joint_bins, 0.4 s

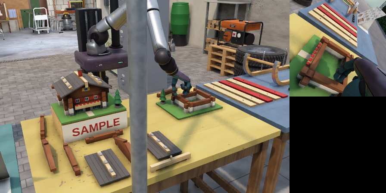R joints -49 53 -34 102 -88 -53 54, 465 289 103, -1 0 -100, 14 99 0, 37, tips 14 21 124, 23 73 125, 6 73 125, -10 40 66, -21 40 59. Torso joints 793. Base. Camera 1502 -489 616, -81 44 -38, 48 88 0

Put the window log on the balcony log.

140 115 117 160 171 153 127 99 128 128 128 128 128 128 128 128 128 128 128 128 128 128 128 128 128 128 128
